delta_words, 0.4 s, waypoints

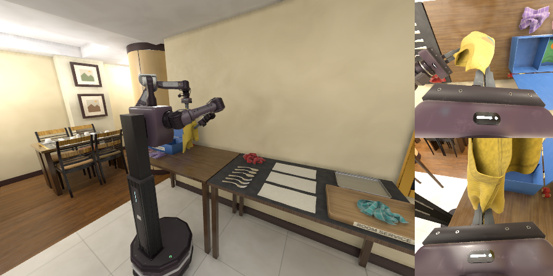R -128 305 1510, -77 61 20, 26 1 97, 3. L -206 143 1576, 0 100 0, -73 0 68, 2. Base. Camera 656, -1 26 96, 100 3 0

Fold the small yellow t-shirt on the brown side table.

R right 15 up 9 near 4 tipnear 1 cw 3 tipright 4 close 2 L left 2 down 3 away 3 ccw 16 close 2 B500500500
